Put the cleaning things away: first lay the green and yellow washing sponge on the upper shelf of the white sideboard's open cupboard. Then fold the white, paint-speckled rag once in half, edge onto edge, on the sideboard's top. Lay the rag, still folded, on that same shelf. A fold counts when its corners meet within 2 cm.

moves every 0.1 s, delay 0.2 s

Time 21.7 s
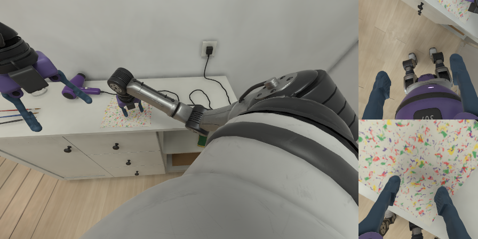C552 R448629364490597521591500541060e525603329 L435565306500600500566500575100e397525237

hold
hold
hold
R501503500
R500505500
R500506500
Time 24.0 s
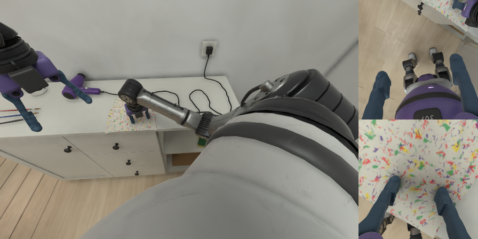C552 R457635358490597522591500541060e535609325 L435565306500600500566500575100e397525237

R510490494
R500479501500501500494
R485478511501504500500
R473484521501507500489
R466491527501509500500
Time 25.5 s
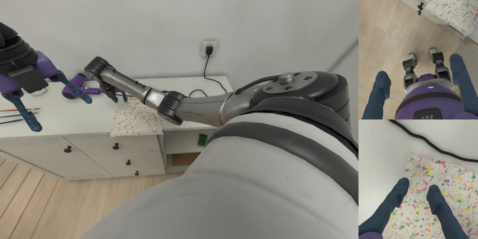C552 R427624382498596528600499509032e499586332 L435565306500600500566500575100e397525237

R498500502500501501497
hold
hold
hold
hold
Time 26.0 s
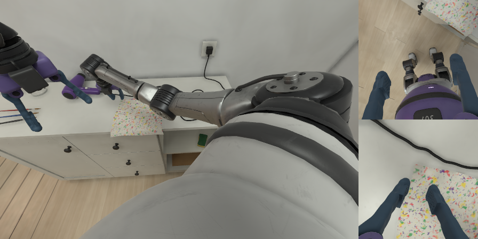C552 R424623385498596529600500506029e495581332 L435565306500600500566500575100e397525237

R497510502
R494520503
R495522504500501500500
R497518504
R498516505
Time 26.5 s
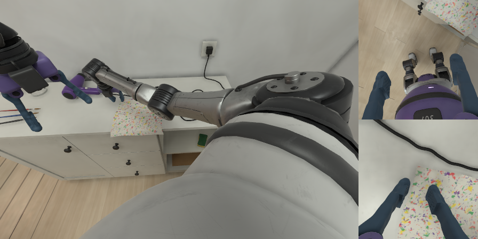C552 R422629386498596529600500505029e494580331 L435565306500600500566500575100e397525237

R499514504
R500509502
R500503501501500500471
R500504500
hold
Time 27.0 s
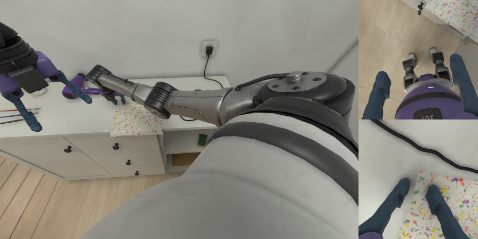C551 R422635388499595530600500505029e491578331 L435565306500600500566500575100e397525237

hold
hold
R501502500
hold
hold
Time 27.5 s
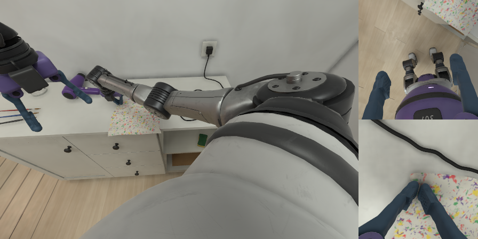C552 R422636388499595530600500505001e491578330 L435565306500600500566500575100e397525237

hold
R506492496499500503500
R513483492499500506500
R520479491500499507500e536532505
R525480490500499507500e538528505
R532482489500499507500
R539484490499500508500
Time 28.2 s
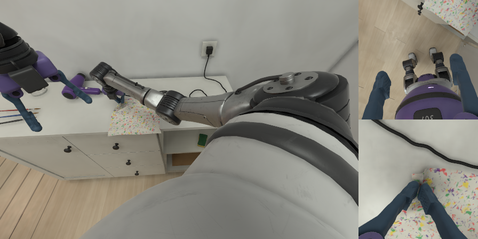C552 R426630385491595530600507505001e501588331 L435565306500600500566500575100e397525237

R543488493499500509500
R544492497499500509500
R541498503499499508500
R537503509500499507500
R534508514500500506500
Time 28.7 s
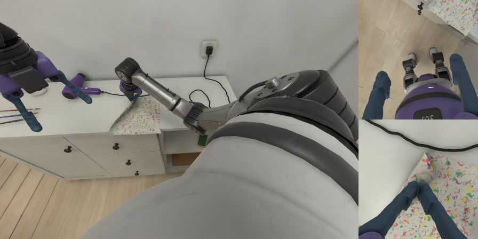C552 R447622381476592529597524506001e526603330 L435565306500600500566500575100e397525237

R532511516499500505500
R531512518499500505500
R529512518500500505500
R523510514500500505500
R517508510500500504500
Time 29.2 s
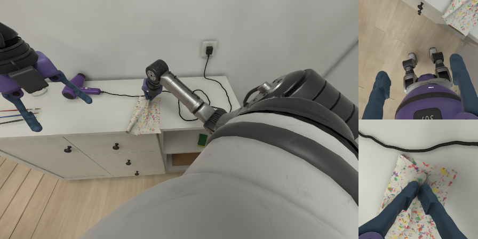C552 R466627388465589528594535506001e545607328 L435565306500600500566500575100e397525237

R509504506
hold
hold
R500500500
hold
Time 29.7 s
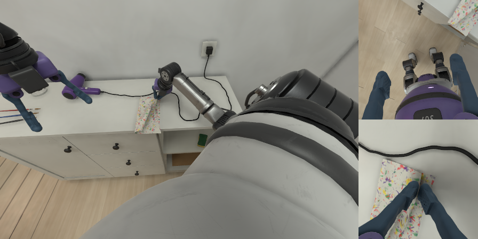C552 R474630393460587528591540507001e552608327 L435565306500600500566500575100e397525237

hold
hold
hold
hold
hold
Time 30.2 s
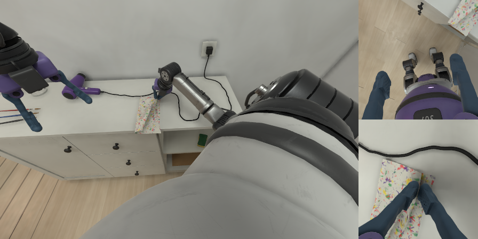C552 R474630393460587528592540506001e552608327 L435565306500600500566500575100e397525237

hold
hold
hold
hold
hold
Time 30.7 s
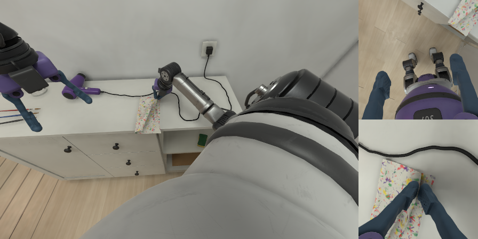C552 R474630393460587528592540506001e552608327 L435565306500600500566500575100e397525237

hold
hold
hold
hold
hold
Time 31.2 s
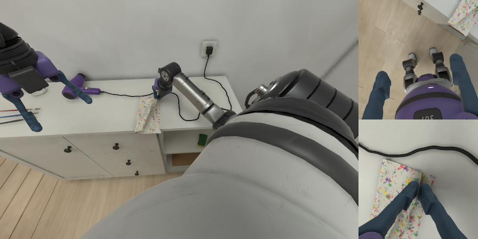C552 R474630393460587528592540506001e552608327 L435565306500600500566500575100e397525237

hold
hold
hold
hold
hold
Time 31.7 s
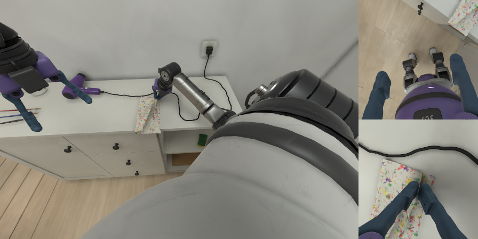C552 R474630393460587528592540506001e552608327 L435565306500600500566500575100e397525237

hold
hold
hold
hold
hold
hold
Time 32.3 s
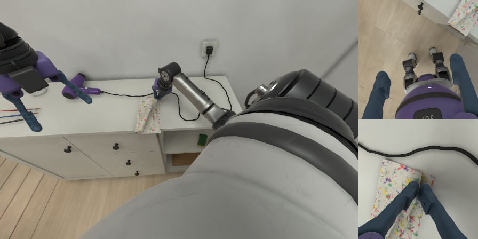C552 R474630393460587528592540506001e552608327 L435565306500600500566500575100e397525237

hold
hold
hold
hold
hold
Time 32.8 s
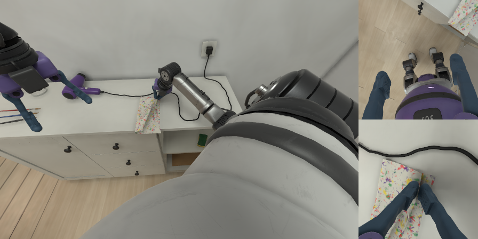C552 R474630393460587528592540506001e552608327 L435565306500600500566500575100e397525237

hold
hold
hold
hold
hold
hold
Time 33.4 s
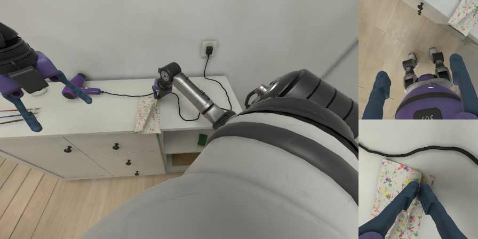C552 R474630393460587528592540506001e552608327 L435565306500600500566500575100e397525237

hold
hold
hold
hold
hold
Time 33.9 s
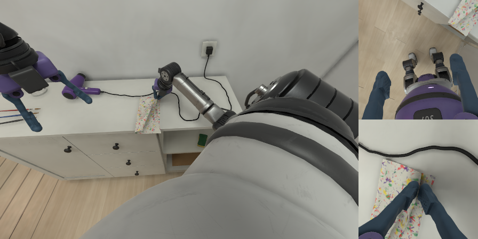C552 R474630393460587528592540506001e552608327 L435565306500600500566500575100e397525237

hold
hold
hold
hold
hold
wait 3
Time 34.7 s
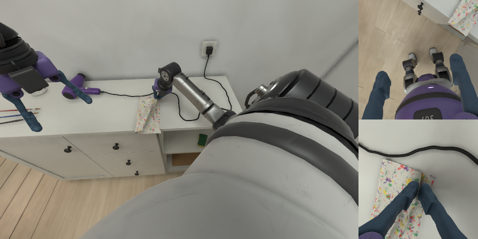C552 R474630393460587528592540506001e552608327 L435565306500600500566500575100e397525237

hold
hold
hold
hold
hold
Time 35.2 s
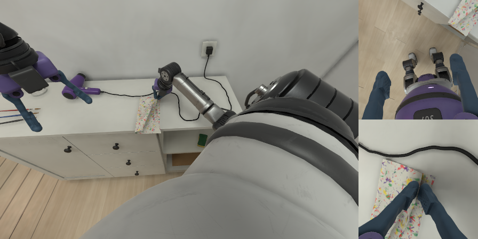C552 R474630393460587528592540506001e552608327 L435565306500600500566500575100e397525237

hold
hold
hold
hold
hold
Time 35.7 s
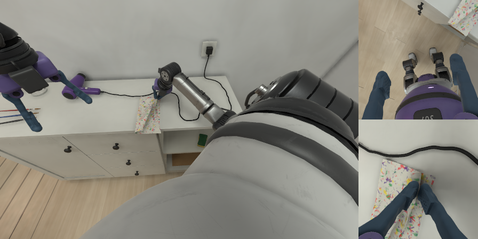C552 R474630393460587528592540506001e552608327 L435565306500600500566500575100e397525237

hold
hold
hold
hold
hold
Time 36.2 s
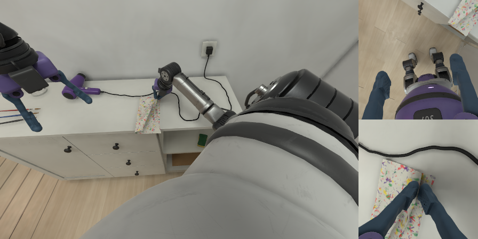C552 R474630393460587528592540506001e552608327 L435565306500600500566500575100e397525237

hold
hold
hold
hold
hold
hold
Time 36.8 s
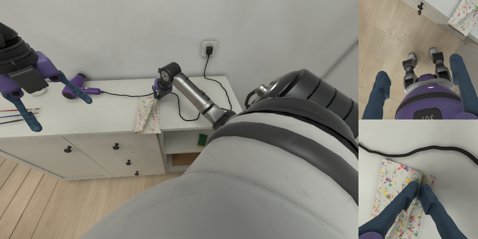C552 R474630393460587528592540506001e552608327 L435565306500600500566500575100e397525237

hold
hold
hold
hold
hold
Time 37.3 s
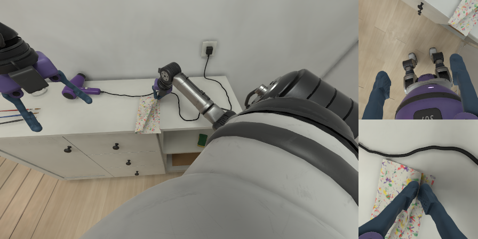C552 R474630393460587528592540506001e552608327 L435565306500600500566500575100e397525237

hold
hold
hold
hold
hold
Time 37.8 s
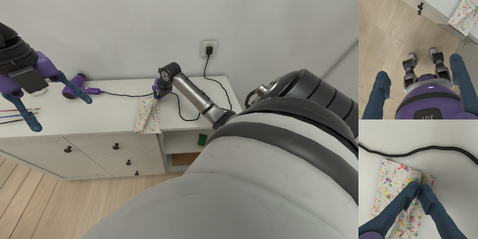C552 R474630393460587528592540506001e552608327 L435565306500600500566500575100e397525237

hold
hold
hold
hold
hold
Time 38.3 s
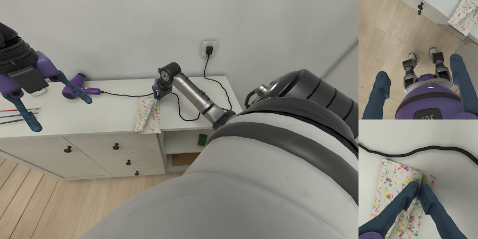C552 R474630393460587528592540506001e552608327 L435565306500600500566500575100e397525237

hold
hold
hold
hold
hold
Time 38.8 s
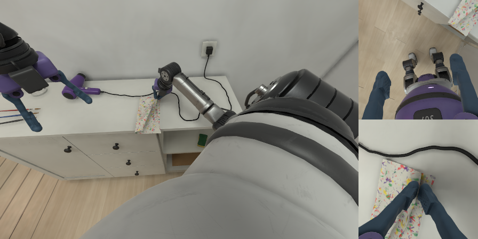C552 R474630393460587528592540506001e552608327 L435565306500600500566500575100e397525237

hold
hold
hold
hold
hold
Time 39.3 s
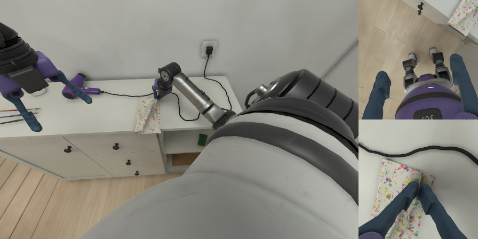C552 R474630393460587528592540506001e552608327 L435565306500600500566500575100e397525237

hold
hold
hold
hold
hold
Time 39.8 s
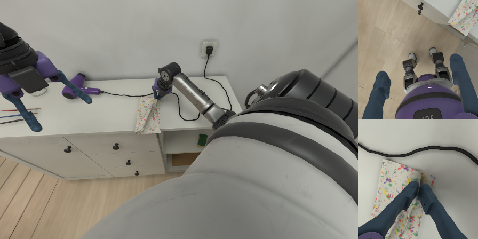C552 R474630393460587528592540506001e552608327 L435565306500600500566500575100e397525237

hold
hold
hold
hold
hold
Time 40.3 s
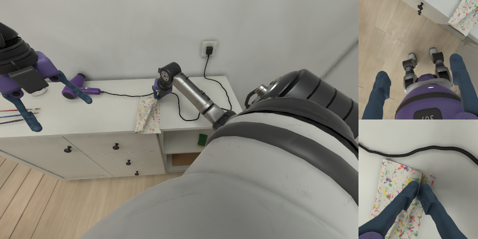C552 R474630393460587528592540506001e552608327 L435565306500600500566500575100e397525237

hold
hold
hold
hold
hold
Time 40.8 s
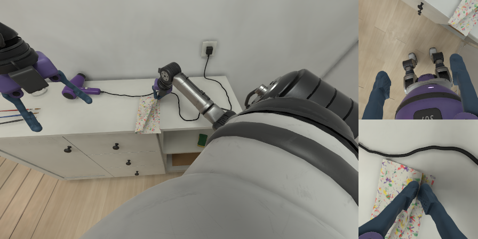C552 R474630393460587528592540506001e552608327 L435565306500600500566500575100e397525237

hold
hold
hold
hold
hold
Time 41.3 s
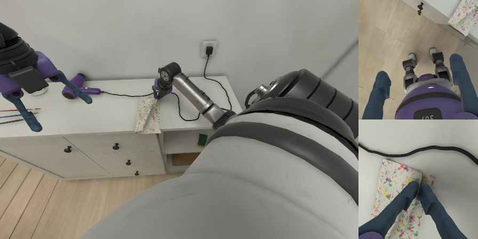C552 R474630393460587528592540506001e552608327 L435565306500600500566500575100e397525237

hold
hold
hold
hold
hold
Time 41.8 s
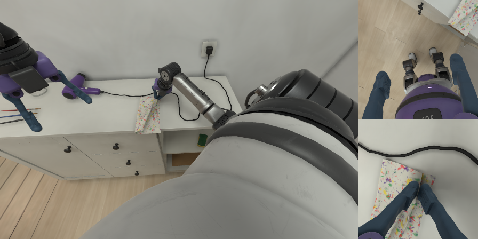C552 R474630393460587528592540506001e552608327 L435565306500600500566500575100e397525237

hold
hold
hold
hold
hold
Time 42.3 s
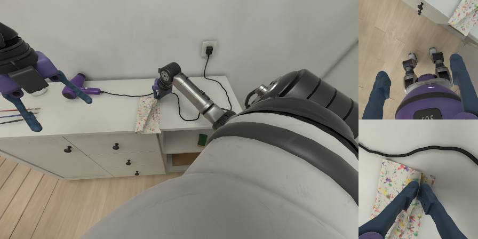C552 R474630393460587528592540506001e552608327 L435565306500600500566500575100e397525237

hold
hold
hold
hold
hold
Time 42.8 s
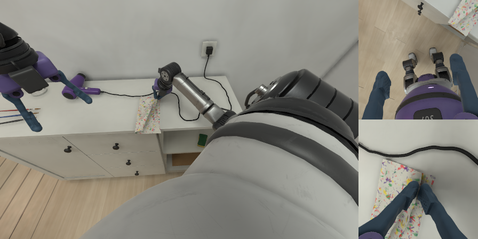C552 R474630393460587528592540506001e552608327 L435565306500600500566500575100e397525237

hold
hold
hold
hold
hold
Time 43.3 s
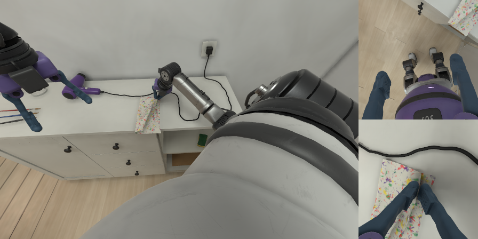C552 R474630393460587528592540506001e552608327 L435565306500600500566500575100e397525237

hold
hold
hold
hold
hold
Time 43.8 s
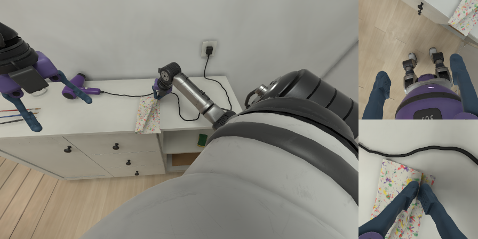C552 R474630393460587528592540506001e552608327 L435565306500600500566500575100e397525237

hold
hold
hold
hold
hold
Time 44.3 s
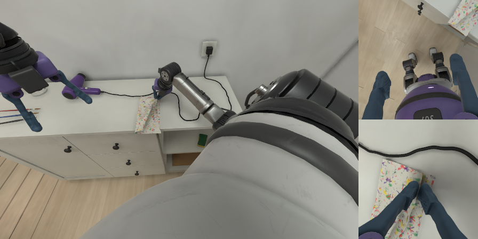C552 R474630393460587528592540506001e552608327 L435565306500600500566500575100e397525237

hold
hold
hold
hold
hold
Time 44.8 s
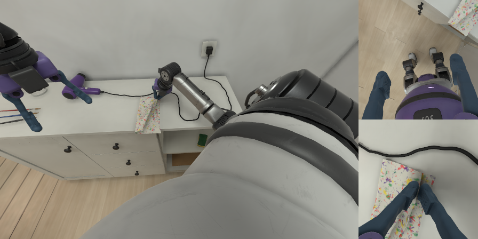C552 R474630393460587528592540506001e552608327 L435565306500600500566500575100e397525237

hold
hold
L504510506502505501494
L508520512503510503485
L511526516504513504500
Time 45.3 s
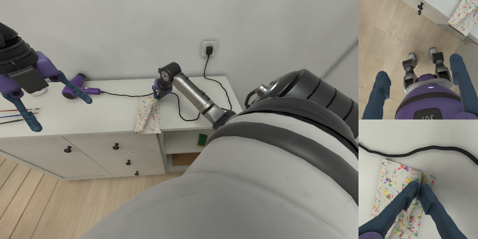C552 R474630393460587528592540506001e552608327 L435565306500600500567500575100e397525237

L512529518505514505491
L513531518506515505500
L513531519506515504491
L512531519506515504500
L513531519506516505491
